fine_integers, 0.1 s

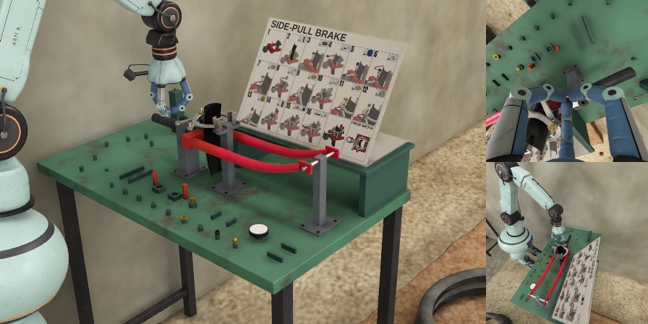R 402 -132 181, 0 0 -100, 96 29 0, 5, tips 0 -10 131, 9 5 132, -9 5 131. Base. Camera -912 -1121 826, 78 46 -43, 50 -87 -3
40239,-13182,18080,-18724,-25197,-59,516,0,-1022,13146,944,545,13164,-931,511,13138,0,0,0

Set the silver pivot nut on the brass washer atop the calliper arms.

42583,-17309,20291,-18748,-25221,-8,0,0,-531,12861,229,75,12607,-199,75,12578,4,-1,-1
